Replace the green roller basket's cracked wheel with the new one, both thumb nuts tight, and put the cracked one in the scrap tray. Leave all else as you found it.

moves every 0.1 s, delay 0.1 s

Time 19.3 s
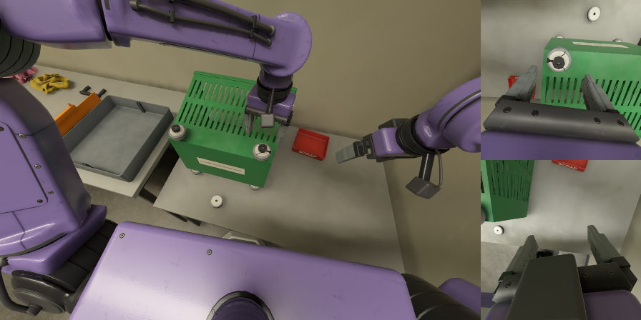C559 R576588303499596530600500502091e634563231 L517588322500600500412500548078e443511289 E509560

L500500499500564500500
L501500499500563500500
L500500499500563500500e490525524
L500500500500563500500
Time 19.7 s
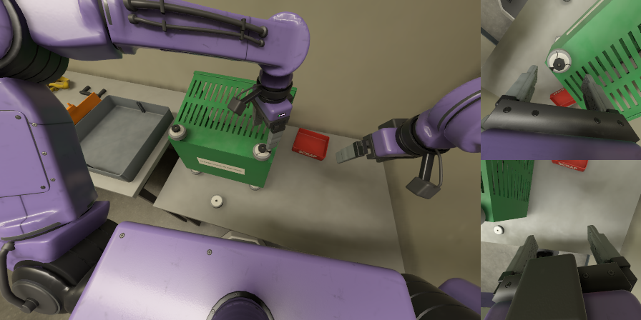C559 R576588303499596530600500502091e634563231 L517588321500600500472500596078e438519298 E509560

L500500500500564500500
L500500500500564500500e495527521
L501500499500564500500
L501501499500564500500
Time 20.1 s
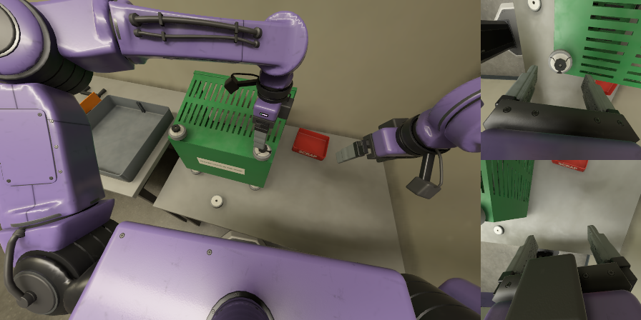C559 R576588303499596530600500502091e634563231 L517588321500600500548500588078e435527306 E509560

L501501499500564500500e499528517
L500501499500564500500
L500500500500563500500e501530515
L500500500500563500500
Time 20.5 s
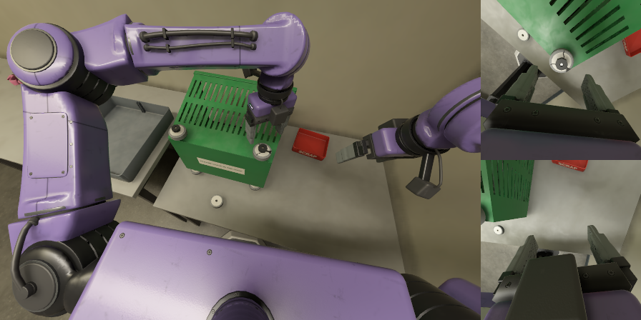C559 R576588303499596530600500502091e634563231 L518588321500600500596500527078e434538312 E509560

L500500500500563500500e504529512
L500500500500564500500
L500500499500564500500e505529510
L501500499500564500500
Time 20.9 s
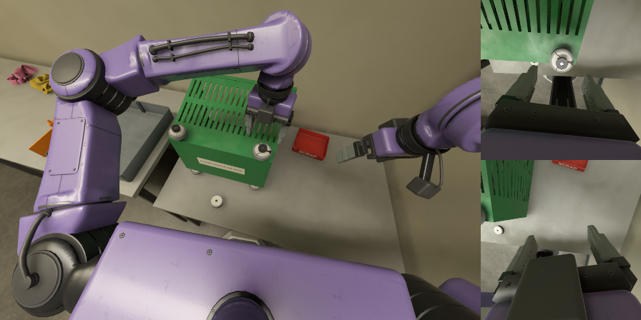C559 R576588303499596530600500502091e634563231 L518588321500600500588500452078e435547317 E509560

L501500499500564500500e508530508
L501500500500560500500
L500500500500542500500
hold
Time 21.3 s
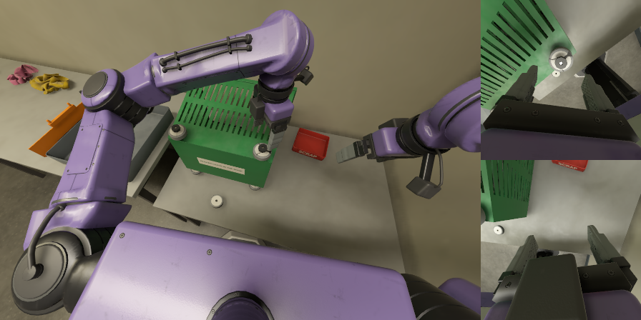C559 R576588303499596530600500502091e634563232 L518588321500600500528500404078e438557319 E509560

hold
L500500499500500500500
hold
L500502500500500500485
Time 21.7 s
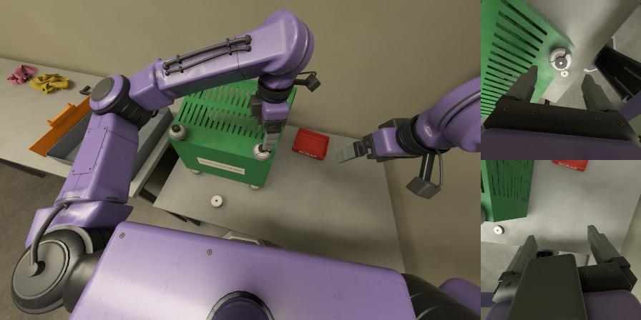C559 R576588303499596529600500502091e634563232 L518588321500600500510500401078e438559320 E509560

L500513500
L500525500500500500474
L500535499e498530503
L499536500500500500494e498533503
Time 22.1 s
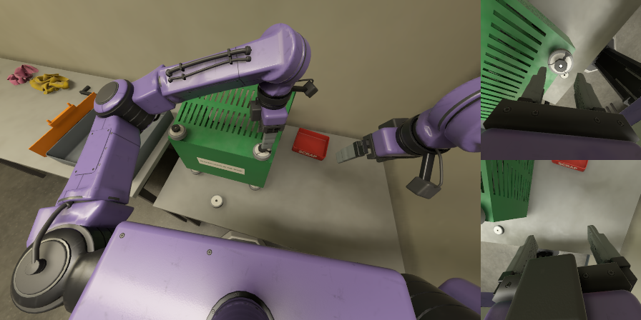C559 R576588303499596529600500502091e634563232 L518593321500600500510500401050e438562320 E509560

Re500502502 L499532500e498529501
L500525500
L500516500
hold
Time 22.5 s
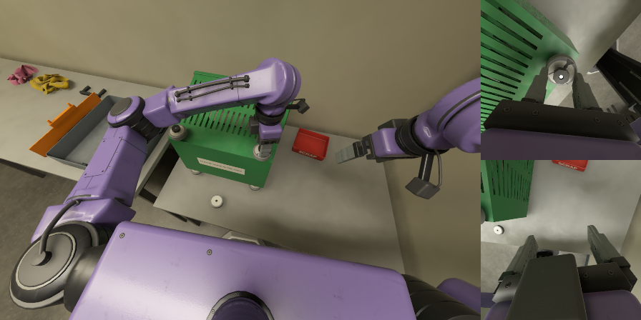C559 R576588303499596529600500502091e634563232 L518605321500600500510500401044e437573321 E509560

hold
hold
L500499499500500500460
L500499500500500500460
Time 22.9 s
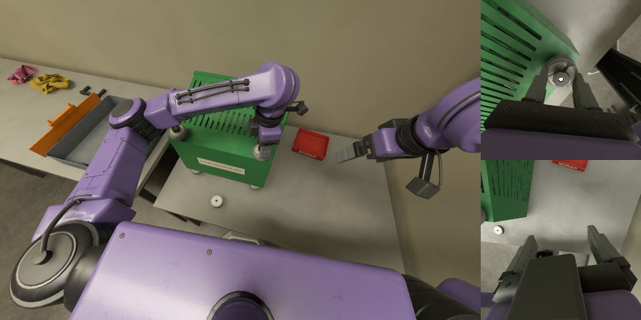C559 R576588303499596529600500502091e634563232 L518606321500600500510500401043e437574321 E509560

L500500500500500500471
hold
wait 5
L500500500500489500500
L500500500500476500500
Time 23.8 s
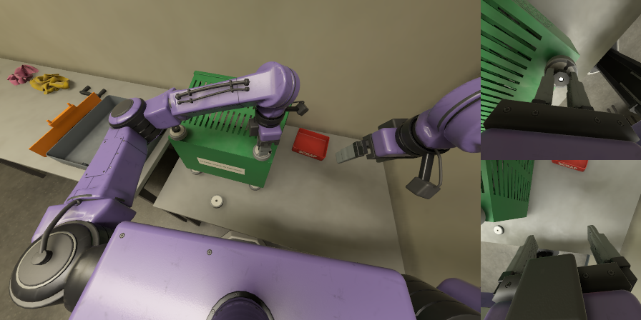C559 R576588303499596529600500502091e634563232 L518606321500600500510500401026e437574321 E509560

L500500500500457500500e496483500
L500500500500444500500
L500500500500436500500
L500500500500434500500e495470497
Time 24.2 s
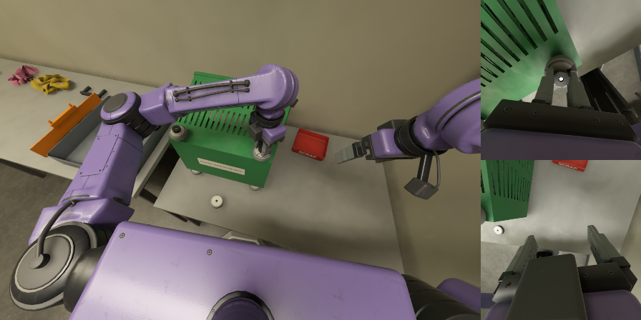C559 R576589303499596530600500502091e634564232 L518606321500600500558499419026e436570321 E509560

L500500501500434501500
L499500501500434501500e498473495
L499500501500434501500
L499500501500433500500e499472493
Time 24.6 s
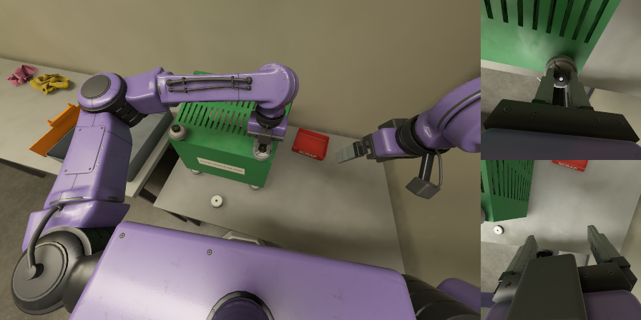C559 R576588303499596530600500502091e634563232 L518605321501600500599499486026e434558320 E509560

L499500501500433500500
L498500501500434500500e501471491
L498500501500434501500e502473491
L498500501500434500500
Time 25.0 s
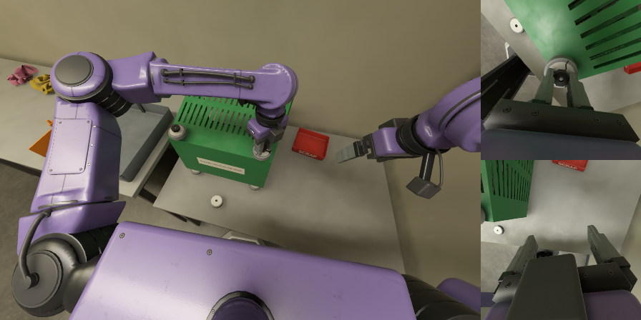C559 R576588303499596530600500502091e634563232 L518605321501600500578500563026e434548317 E509560

L498500501500434500500e503473488
L498500500500434500500
L498500500500434500500e506473486
L498500500500434500500
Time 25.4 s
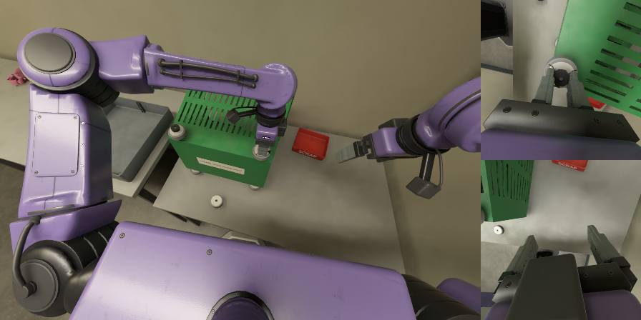C559 R576588303499596529600500502091e634563232 L518605321500600500508500600026e435538313 E509560

L498500500500434500500e508473484
L498500499500434500500
L498500499500434500500e511474480
L498500499500434500500
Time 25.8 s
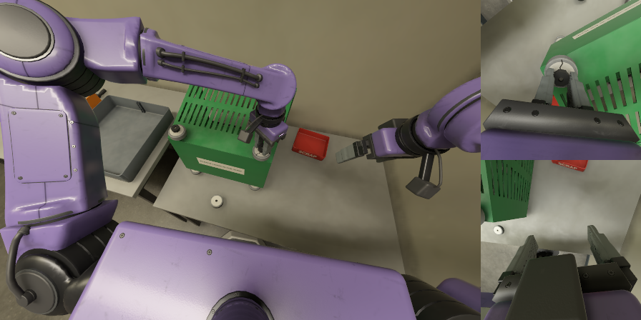C559 R576588303499596529600500502091e634563232 L518605321500600500433500575026e438528307 E509560

L498500499500434500500e514476478
L499500499500434500500
L499500498500434500500e517477476
L499500498500434500500
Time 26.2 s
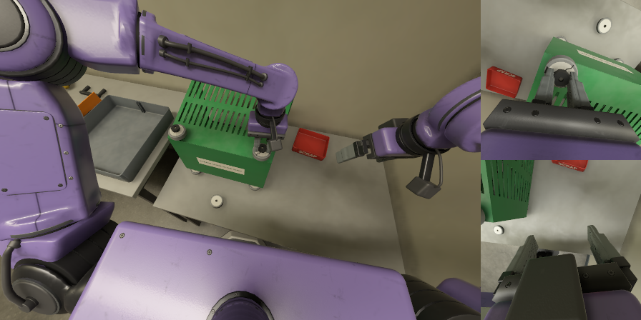C559 R576588303499596529600500502091e634563232 L518605321500600500400500503026e443519299 E509560

L500500498500434500500
L500500498500434500500e522483471
L500500499500434500500
L501500499500434500500
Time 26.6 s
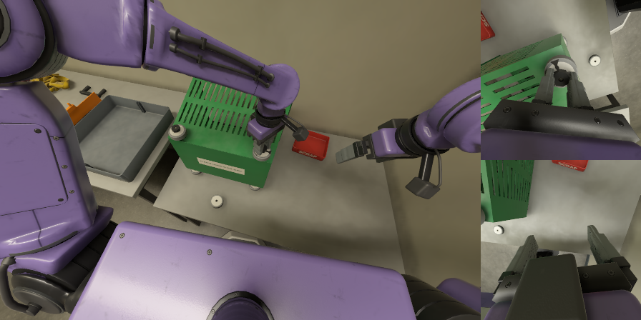C559 R576588303499596529600500502091e634563232 L518605321500600500429500430026e450512289 E509560

L501499499500434500500e524489471
L501499499500437500500
L501499500500455500500
L501500500500475500511
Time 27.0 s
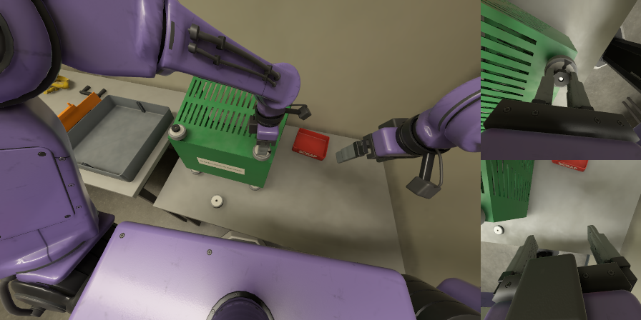C559 R576588303499596529600500502091e634563232 L518605321500600500500500400026e459508279 E509560

L501500500500491500500
hold
hold
L499500500500504500500
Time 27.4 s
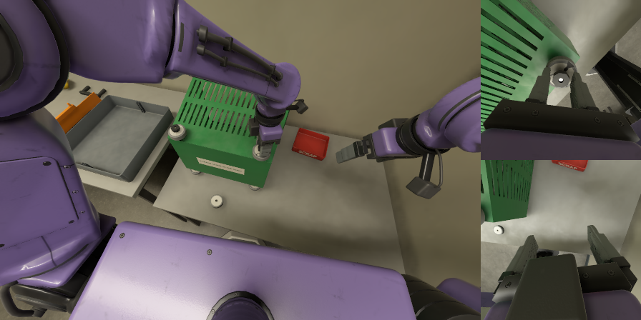C559 R576588303499596529600500502091e634563232 L518605321500600500515500401037e461507276 E509560

L500500500500522500500
L500500500500544500500e482504520
L500500500500559500500
L499500500500564500500e474510529
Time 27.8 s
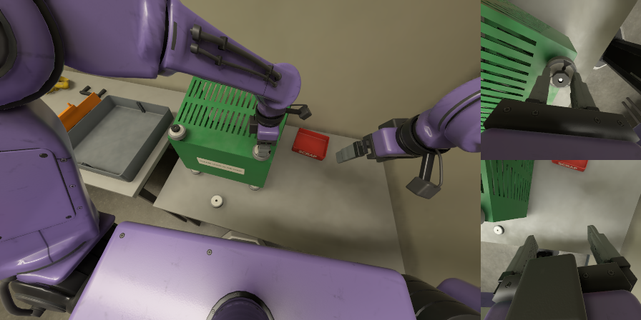C559 R576588303499596530600500502091e634563232 L518605321500600500483500402037e459508279 E509560

L499500500500564500500
L500500500500564500500
L500500500500564500500e477517529
L500500500500564500500
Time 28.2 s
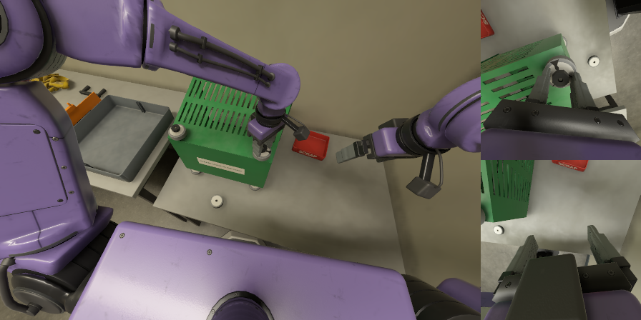C559 R576588303499596530600500502091e634563232 L518605321500600500418500443037e451512289 E509560

L500500500500564500500
L500500500500564500500e482522526
L500500500500564500500
L500500500500564500500
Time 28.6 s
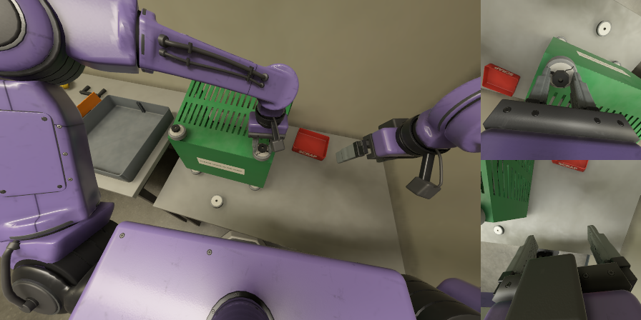C559 R576588303499596530600500502091e634563232 L518605321500600500402500518037e444518298 E509560

L500500500500564500500e487526522
L500500500500564500500
L500500500500564500500e489529520
L500500500500564500500
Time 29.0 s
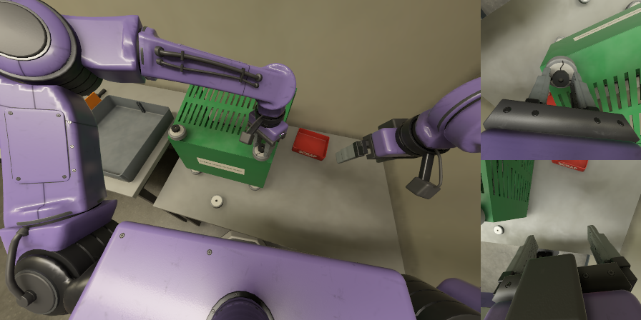C559 R576588303499596529600500502091e634563232 L518605321500600500444500583037e438528306 E509560

L500500500500564501500e493529517
L500500499500564501500
L500500500500564500500
L500501500500564500500e495529513
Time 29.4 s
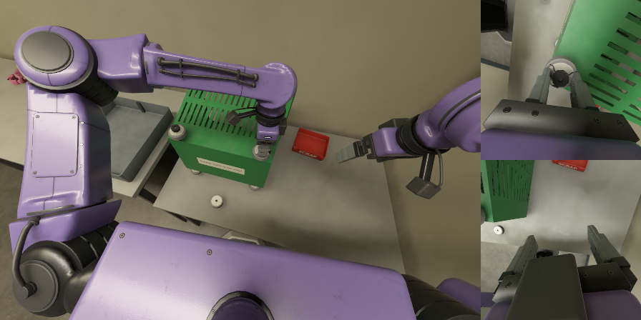C559 R576588303499596530600500502091e634563232 L518605321500600500519500598037e435537312 E509560

L500501500500565500500
L499501500500565500500
L500500500500564500500e499527509
L500500500500564500500
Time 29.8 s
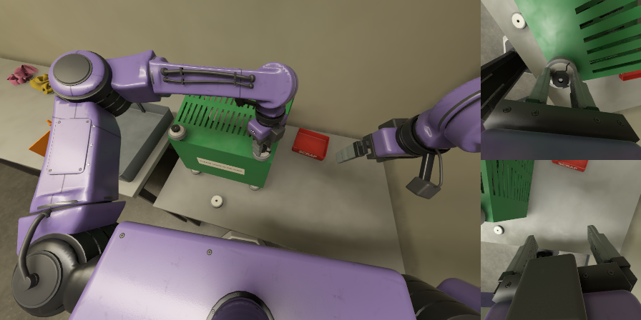C559 R576588303499596529600500502091e634563232 L518605321500600500583500555037e434547316 E509560

L500500499500564500500e501529508
L500500500500564500500
L500500499500564500500e503530506
L500500500501564500500
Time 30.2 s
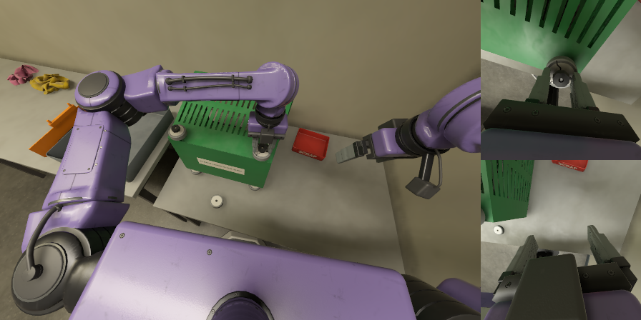C559 R576588303499596529600500502091e634563232 L518605321500600500598500480037e434557319 E509560

L500500500500565500500
L500500500500565500500e505529503
L500500500500564500500
L500501500500560500500
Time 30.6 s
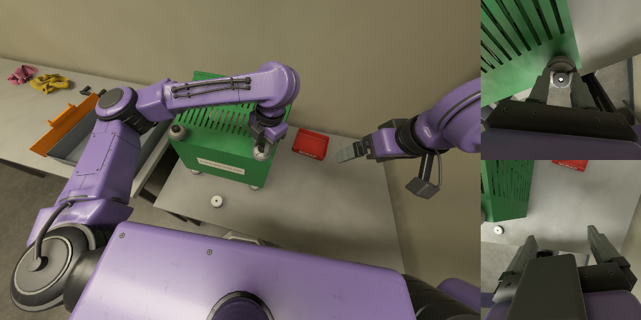C559 R576589303499596529600500502091e634564232 L518606321500600500554500416037e436567321 E509560

L500501500500542500500
L500500499500521500500
hold
L499500500500500500463
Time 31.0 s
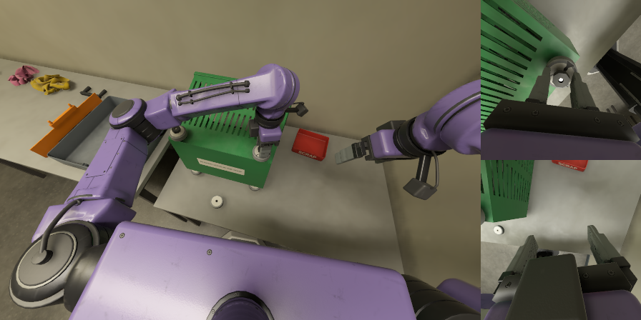C559 R576590303499596529600500502091e634564231 L518606321500600500510500401037e437574321 E509560

hold
L500500500500500500500
L500500500
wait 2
L500500500500477500500
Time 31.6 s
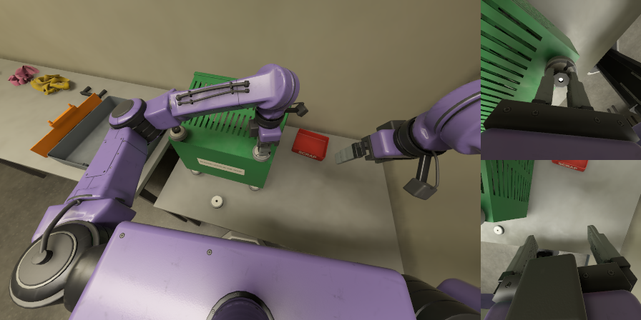C559 R576589303499596529600500502091e634564232 L518606321500600500510500401026e437574321 E509560

L500500500500453500500e495480500
L500500500500435500500
L500500500500432500500e494471498
L500500500500432500500
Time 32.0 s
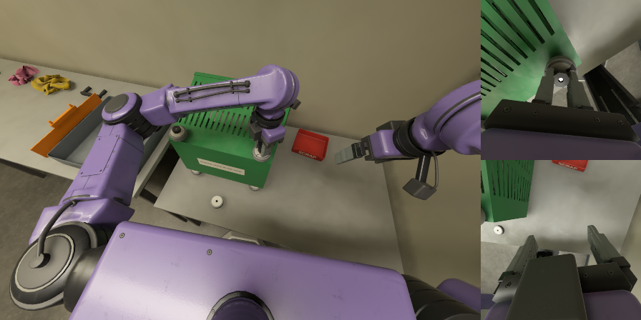C559 R576590303499596530600500502091e634564232 L518607321500600500552500414026e436569321 E509560

L500500500500432500500e496472496
L500500500500431500500
L500500500500431500500e498471494
L500500500500431500500e499471493
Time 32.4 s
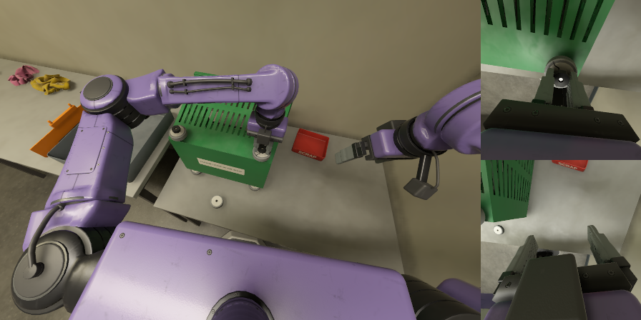C559 R576589303499596529600500502091e634564232 L518606321500600500598500481026e434558319 E509560

L500500500500432500500
L499500500500432500500e501472491
L499500500500432500500
L499500500500432500500e503474490
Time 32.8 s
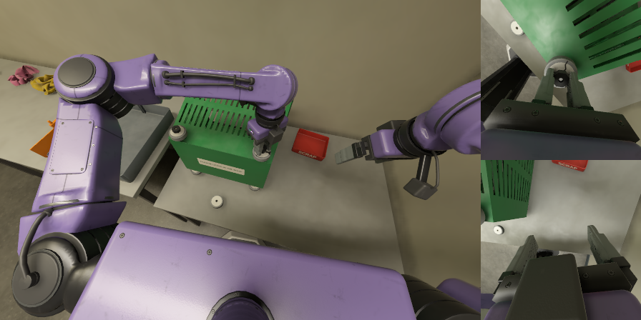C559 R576589303499596529600500502091e634564232 L518606321500600500580500560026e434547317 E509560

L499500500500432500500
L499500500500432500500e506473487
L499500500500432500500
L499500500500432500500e508472484
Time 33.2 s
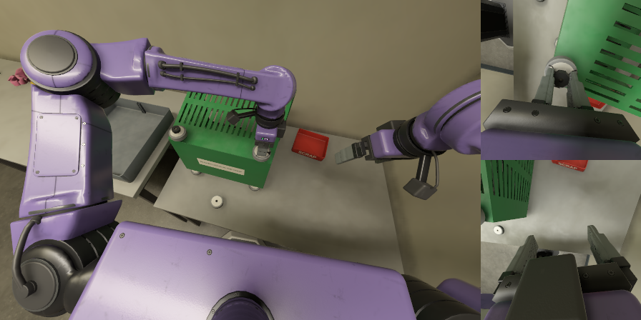C559 R576590303499596529600500502091e634564232 L518606321500600500509500600026e435537312 E509560

L499500500500432500500
L499500500500432500500e511473481
L499500500500432500500
L499500500500432500500e514475478
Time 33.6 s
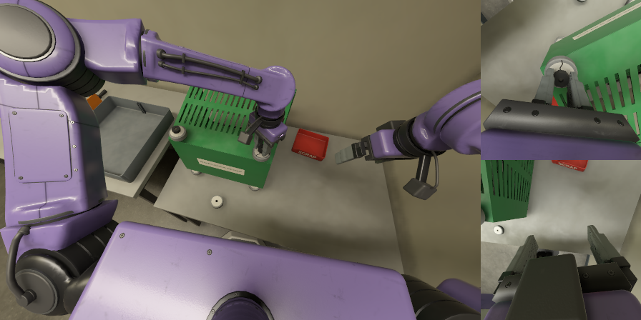C559 R576590303499596529600500502091e634564232 L518606321500600500432500573026e439527306 E509560

L500500500500432500500
L500500500500431500500e517477476
L500500500500431500500
L500500500500432500500
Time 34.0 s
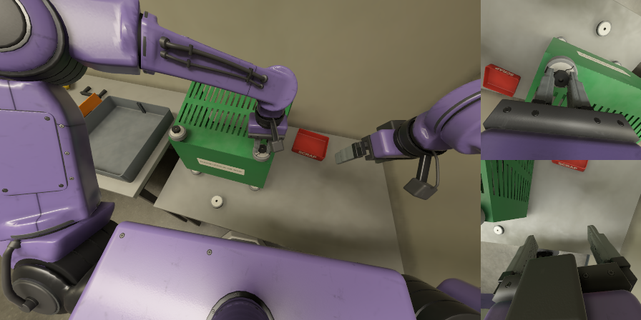C559 R576589303499596529600500502091e634564232 L518606321500600500400500498026e444518298 E509560

L500500500500432500500e522481471
L500500500500432500500
L500500500500432500500e523487472
L500500500500432500500
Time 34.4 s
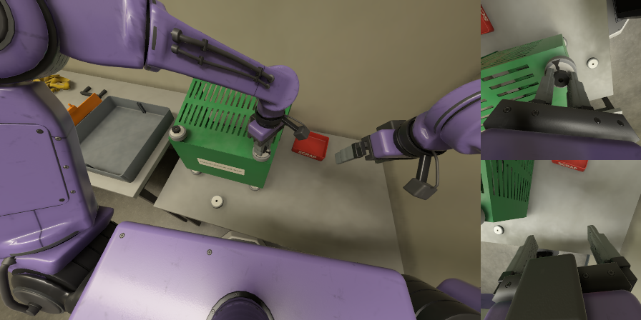C559 R576589303499596529600500502091e634564232 L518606321500600500435500424026e452511288 E509560

L500500500500435500500
L500500500500450500500e518494479
L500500500500469500511
L500500500500487500500
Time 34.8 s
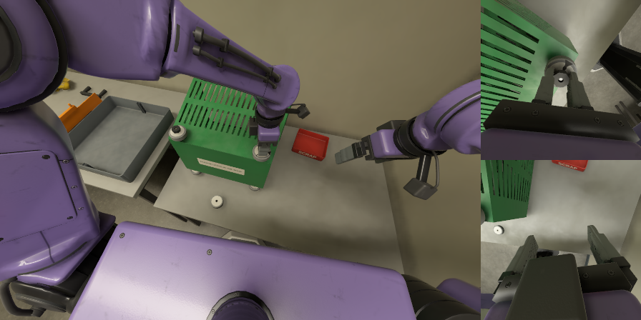C559 R576589303499596529600500502091e634564232 L518606321500600500507500400026e460508278 E509560

hold
hold
L500499500500504500500
L500500500500522500500
